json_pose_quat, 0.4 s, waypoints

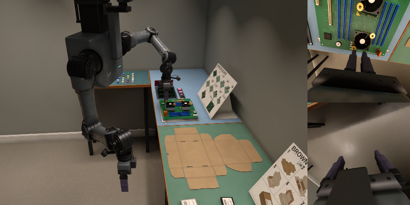R 313 -447 99, 0 0 -100, 24 -97 0, 94. L 289 371 119, 0 0 -100, 34 -94 0, 18. Base. Camera 673 -1230 897, -25 86 -45, 96 28 -1
{"right": {"position": [0.313, -0.447, 0.099], "rotation": [0.001, 0.993, 0.121, 0.001], "gripper": 0.094}, "left": {"position": [0.289, 0.371, 0.119], "rotation": [0.002, 0.985, 0.173, 0.001], "gripper": 0.018}, "base": [0.000, 0.000, 0.000]}

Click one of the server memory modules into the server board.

{"right": {"rotation": [0.002, 0.993, 0.121, 0.001]}, "left": {"position": [0.261, 0.515, 0.096], "rotation": [0.001, 0.985, 0.173, 0.002]}}
